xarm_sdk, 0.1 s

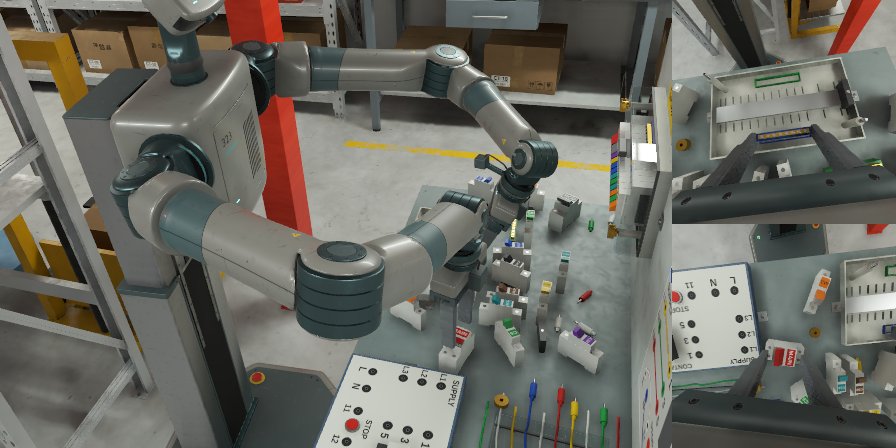R 560 -153 88, 0 0 -100, 34 94 0, 58. L 571 139 46, -41 4 -91, 9 100 0, 99. Base. Camera 624 -988 977, -25 76 -61, 97 24 -9
right.set_servo_cartesian([559.5, -153.3, 88.1, 180.0, -0.3, 160.2])
right.set_gripper_position(383)
left.set_servo_cartesian([570.8, 138.8, 46.2, 180.0, -24.2, 174.6])
left.set_gripper_position(656)
base.move(0.0, 0.0, 0.0)

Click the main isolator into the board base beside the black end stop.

right.set_servo_cartesian([560.8, -153.5, 63.1, 180.0, -0.3, 160.2])
left.set_servo_cartesian([572.0, 138.7, 31.2, 180.3, -23.8, 174.8])
left.set_gripper_position(571)
